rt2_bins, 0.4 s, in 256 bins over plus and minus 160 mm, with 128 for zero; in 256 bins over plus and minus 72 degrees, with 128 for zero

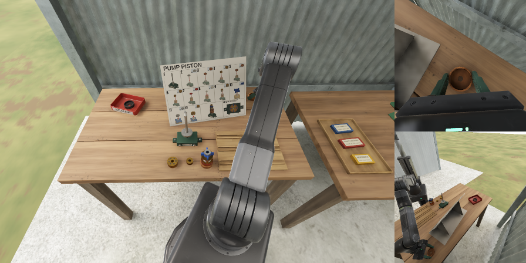R 805 106 838, 19 46 -87, 93 -38 0, 55. Base. Head 26 51. Camera -98 34 1544, 56 28 -78, 44 -90 0

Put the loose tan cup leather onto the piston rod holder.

0 122 126 176 128 128 129 149 128 128 128 128 128
